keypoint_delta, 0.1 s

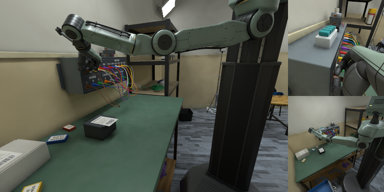R -320 60 720, -44 86 27, 44 -6 90, 0, tips 19 42 129, 24 67 132, 8 54 75, -13 52 67. Base. Camera 1173, -1 28 96, 100 3 0

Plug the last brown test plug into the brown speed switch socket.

R506500498499501492502500500t501500500i500500500m500500500r500500500
